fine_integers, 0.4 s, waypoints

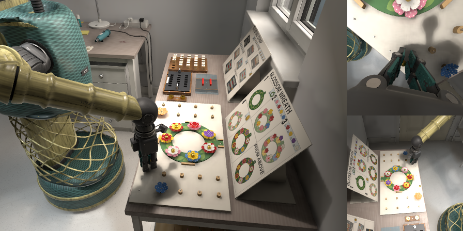R 645 -403 34, 0 0 -100, 60 -80 0, 13. Camera 856 -939 694, -17 77 -61, 98 22 0
64531,-40341,3432,-29769,-9999,-9,1267

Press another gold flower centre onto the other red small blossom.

64820,-39641,5587,-29803,-9900,35,864
